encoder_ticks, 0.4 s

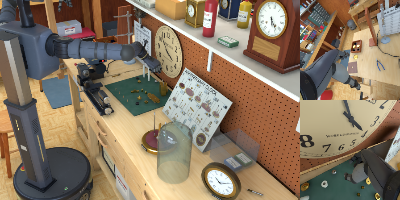R joints 83 67 -101 90 46 -76 125, 573 -514 119, 26 3 -96, 10 -99 -1, 22, tips 15 21 124, 15 73 125, 7 44 74, -10 40 66, -21 39 60. L joints 109 43 -72 102 78 -98 56, 541 176 456, 0 0 -100, -100 0 0, 96, tips 15 12 123, 21 -106 124, 4 -106 125, -13 -107 122, -28 -104 102. Torso joints 719. Base. Camera -1114 -1381 1111, 74 40 -54, 48 -88 0
2991,2805,900,3069,2574,1188,3470,22,15,21,124,15,73,125,7,44,74,-10,40,66,-21,39,60,3284,2535,1231,3208,2935,933,2687,96,15,12,123,21,-106,124,4,-106,125,-13,-107,122,-28,-104,102,719,0,0,2048

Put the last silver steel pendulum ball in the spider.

2950,2735,904,2987,2562,1227,3480,22,15,21,124,15,73,125,7,44,74,-10,40,66,-21,39,60,3284,2535,1231,3207,2935,934,2686,96,15,12,123,21,-106,124,4,-106,125,-13,-107,122,-28,-104,102,720,0,0,2048
